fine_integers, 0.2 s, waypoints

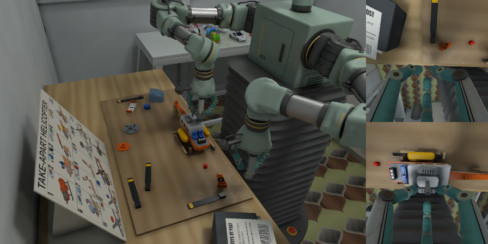R 353 -16 116, 0 0 -100, -48 -88 0, 40, tips 0 -30 146, 25 15 146, -20 12 145. L 350 292 123, 0 0 -100, 52 -86 0, 23, tips 0 19 147, 17 -10 147, -17 -9 146. Base. Camera 734 745 686, -31 -75 -58, -93 37 2
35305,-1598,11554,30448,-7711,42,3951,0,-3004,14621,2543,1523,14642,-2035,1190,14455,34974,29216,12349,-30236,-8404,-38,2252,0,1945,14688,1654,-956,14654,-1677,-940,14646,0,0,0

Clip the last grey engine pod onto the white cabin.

35345,-1635,11105,30548,-7558,182,2464,0,-2543,14488,2157,933,14475,-2004,1180,14443,34973,29223,12351,-30237,-8403,-43,2203,0,1905,14719,1671,-950,14678,-1722,-944,14694,13,8,-4
